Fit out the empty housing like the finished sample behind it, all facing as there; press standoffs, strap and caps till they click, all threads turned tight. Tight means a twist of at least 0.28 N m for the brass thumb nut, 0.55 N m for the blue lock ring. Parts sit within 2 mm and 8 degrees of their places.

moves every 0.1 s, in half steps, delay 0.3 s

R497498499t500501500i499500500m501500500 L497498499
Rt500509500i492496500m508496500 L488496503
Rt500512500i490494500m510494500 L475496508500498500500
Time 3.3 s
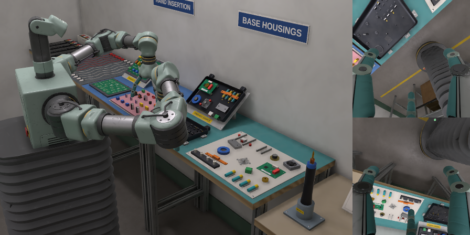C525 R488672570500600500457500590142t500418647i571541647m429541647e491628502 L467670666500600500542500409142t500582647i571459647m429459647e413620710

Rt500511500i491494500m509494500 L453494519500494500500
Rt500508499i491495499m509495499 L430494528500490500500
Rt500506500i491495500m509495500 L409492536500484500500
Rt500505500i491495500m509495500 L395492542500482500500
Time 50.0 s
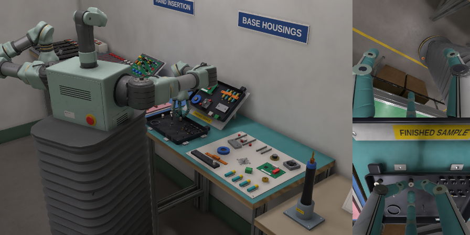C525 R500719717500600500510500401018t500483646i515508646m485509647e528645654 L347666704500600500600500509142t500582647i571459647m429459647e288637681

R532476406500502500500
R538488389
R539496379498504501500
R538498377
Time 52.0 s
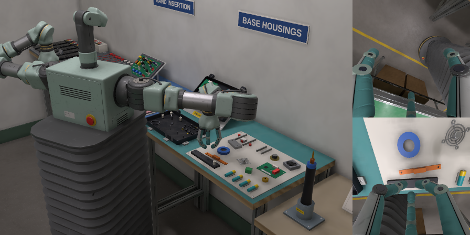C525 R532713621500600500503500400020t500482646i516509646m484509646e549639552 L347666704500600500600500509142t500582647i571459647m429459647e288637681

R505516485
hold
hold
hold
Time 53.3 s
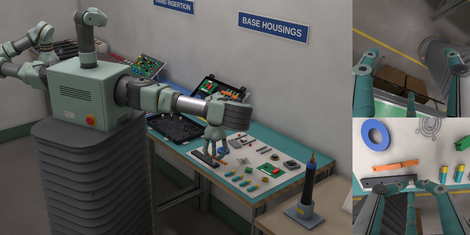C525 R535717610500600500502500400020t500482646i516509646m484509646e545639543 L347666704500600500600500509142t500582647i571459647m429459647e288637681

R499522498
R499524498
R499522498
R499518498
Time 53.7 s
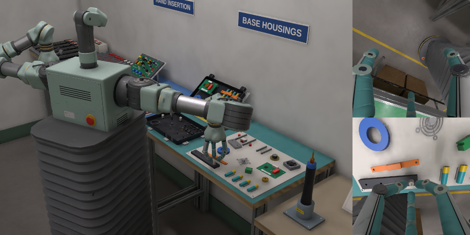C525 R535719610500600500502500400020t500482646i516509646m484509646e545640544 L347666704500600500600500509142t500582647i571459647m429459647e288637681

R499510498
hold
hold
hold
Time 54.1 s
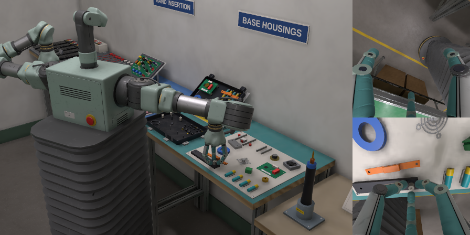C525 R535723610500600500502500400020t500482646i516509646m484509646e546640545 L347666704500600500600500509142t500582647i571459647m429459647e288637681

Rt500504500i496498500m504498500
hold
Rt500504500i496498500
Rt500504500i496498500m504498500
Rt500504500i496498500m504498500
Rt500499500i500499500m504498500
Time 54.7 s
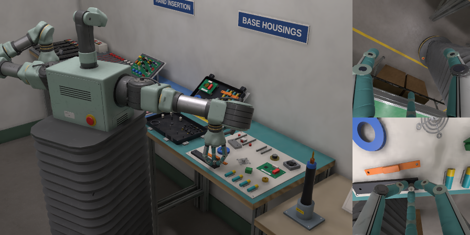C525 R535723610500600500502500400014t500485646i513507646m487508646e546640545 L347666704500600500600500509142t500582647i571459647m429459647e288637681

Rt500502499i497498498m502498498
Rt500506497i493496496m506496496
Rt500507497i491496496m506496496
Ri492496496
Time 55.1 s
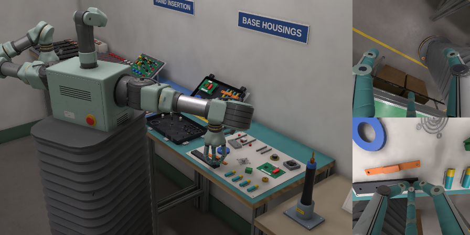C525 R535723610500600500502500400011t500486647i512507647m489507647e546640545 L347666704500600500600500509142t500582647i571459647m429459647e288637681

R499492498
R499482498
R497466502
R495448510
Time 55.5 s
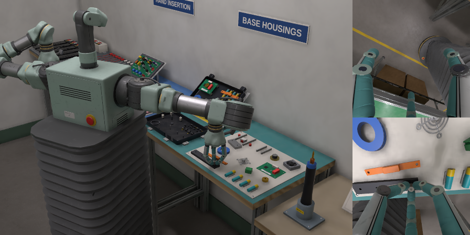C525 R535723610500600500502500400009t500488646i511506646m489506646e546640545 L347666704500600500600500509142t500582647i571459647m429459647e288637681

R485444533500498500500
R470452562
R459468590
R452484606500498500500e550496638
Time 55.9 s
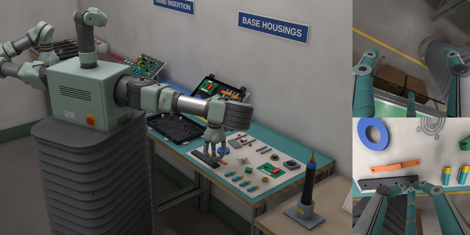C525 R534717611500600500502500400009t500488646i511506646m489506646e546639545 L347665704500600500600500509142t500582647i571459647m429459647e288637681

R449494610500496500500e541492650
R447498609
R446498607
R447498609500498500500
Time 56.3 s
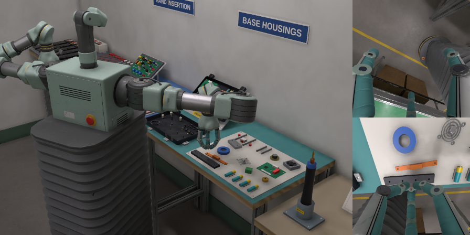C525 R527712628500600500503500400009t500488646i511506646m489506646e555639568 L347666704500600500600500509142t500582647i571459647m429459647e288637681

R449496610
R449498610503496501500
R448498608503496501500
R448498608
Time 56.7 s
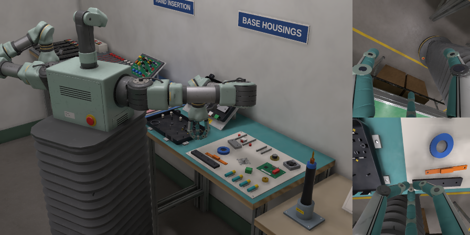C525 R517712649500600499505499400009t500488646i511506646m489506646e556639596 L347666704500600500600500509142t500582647i571459647m429459647e288637681

R449496610500498500500
R449498610500498500500
R448498608500496500500
R448498608503496501500
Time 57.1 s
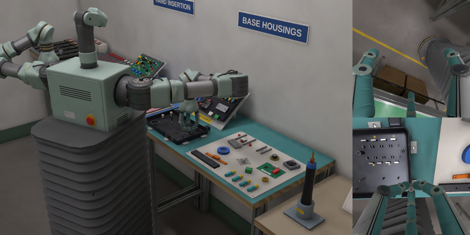C525 R506712673500600500507500400008t500488646i511506646m489506646e551640620 L347666704500600500600500509142t500582647i571459647m429459647e288637681

R450500607
R452504606503498501500
R457518596
R465536574502498499500
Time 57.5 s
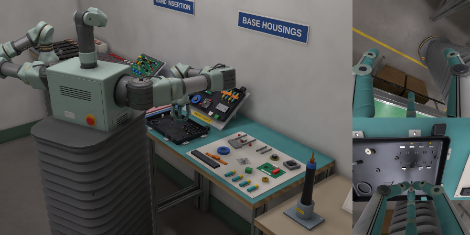C525 R496712694500600499509499400008t500488646i511506646m489506646e540641640 L347666704500600500600500509142t500582647i571459647m429459647e288637681

R478548546t500507497i491495495m507495496
R491544520t500508496m508495495
R499532503
hold
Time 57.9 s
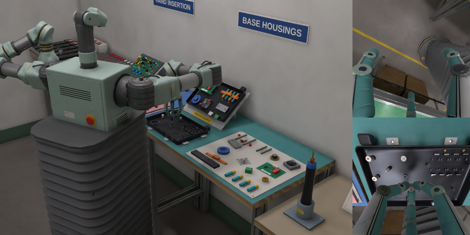C525 R490717708500600499510499401008t500488646i511506646m489506646e529645652 L347666704500600500600500509142t500582647i571459647m429459647e288637681

Ri491494495
hold
hold
hold
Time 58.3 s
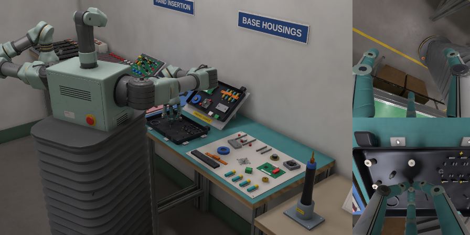C525 R489722710500600500510500401008t500488646i511506646m490506646e528648653 L347666704500600500600500509142t500582647i571459647m429459647e288637681

hold
R502496496
hold
hold
hold
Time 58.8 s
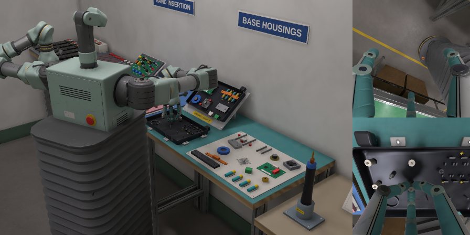C525 R489722710500600500510500401008t500488646i511506646m490506646e529648653 L347666704500600500600500509142t500582647i571459647m429459647e288637681

R501502497
R501508497
R501512497
R501510497
hold
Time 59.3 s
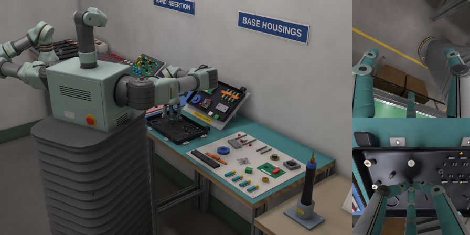C525 R489723710500600500510500401008t500488646i511506646m490506646e529648653 L347666704500600500600500509142t500582647i571459647m429459647e288637681

hold
R501500497i490495494m507494496
hold
hold
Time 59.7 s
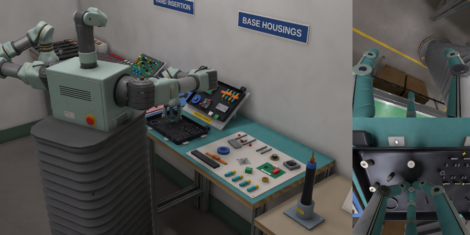C525 R489724710500600500510500401008t500488646i511506646m490506646e528649653 L347666704500600500600500509142t500582647i571459647m429459647e288637681

R501502497t500515492i481489488m517489489
R501504497t500524484i470483476m528483477
R501512497t500528480i466480469m533480470
R501520497
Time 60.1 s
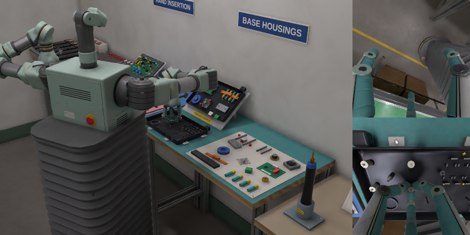C525 R489724710500600500510500401007t500488646i510506646m490506646e528649653 L347666704500600500600500509142t500582647i571459647m429459647e288637681

R501528497
R501536497498498501500
R501538497t500526482
R500540496
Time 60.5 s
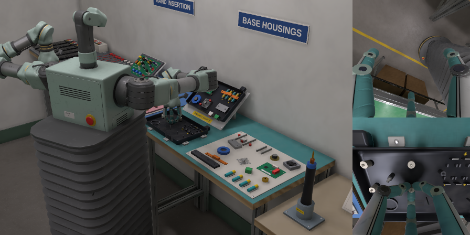C525 R489725710500600501510501401005t500490645i509506645m490506645e528650653 L347666703500600500600500509142t500582647i571459647m429459647e288637681

R501540495
R501538495
R501528495
R501516495
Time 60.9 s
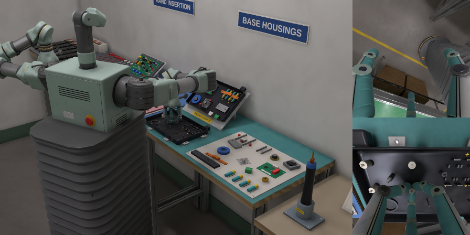C525 R489725710500600501511501401005t500491644i509507644m491506644e528650653 L347666703500600500600500509142t500582647i571459647m429459647e289637681

R501506495
R501498495
R500498496
hold
hold
